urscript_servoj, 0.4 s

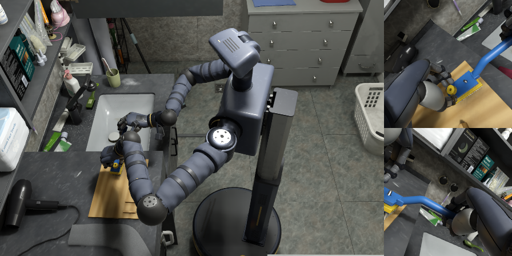R joints 58 10 -85 109 -15 -82 81, 530 118 1089, 60 20 -77, 76 17 63, 0, tips 16 42 122, 20 54 124, 4 57 124, -13 58 122, -27 55 110. L joints 97 70 -102 127 54 -69 71, 494 276 1092, 0 0 -100, -100 -10 0, 23, tips 15 -27 125, 24 -65 125, 7 -66 125, -10 -40 66, -21 -39 60. Torso joints 806. Base. Camera -105 979 2323, 22 -60 -77, -95 -30 -3
servoj([1.0052, 0.1719, -1.4751, 1.9075, -0.2667, -1.4351, 1.4187]) # right
rq_move(255) # right
set_thumb([0.016, 0.042, 0.122]) # right
set_index([0.020, 0.054, 0.124]) # right
set_middle([0.004, 0.057, 0.124]) # right
set_ring([-0.013, 0.058, 0.122]) # right
set_little([-0.027, 0.055, 0.110]) # right
servoj([1.6877, 1.2185, -1.7729, 2.2103, 0.9432, -1.2021, 1.2311]) # left
rq_move(193) # left
set_thumb([0.015, -0.027, 0.125]) # left
set_index([0.024, -0.065, 0.125]) # left
set_middle([0.007, -0.066, 0.125]) # left
set_ring([-0.010, -0.040, 0.066]) # left
set_little([-0.021, -0.039, 0.060]) # left
set_torso([0.806])
set_base([0.000, 0.000, 0.0000])

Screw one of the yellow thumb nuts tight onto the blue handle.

servoj([1.0031, 0.1715, -1.4758, 1.9044, -0.2694, -1.4330, 1.4204]) # right
set_thumb([0.017, 0.053, 0.118]) # right
set_index([0.020, 0.047, 0.122]) # right
set_middle([0.004, 0.054, 0.123]) # right
set_ring([-0.012, 0.054, 0.120]) # right
rq_move(194) # left
set_middle([0.006, -0.065, 0.125]) # left
set_ring([-0.010, -0.040, 0.065]) # left
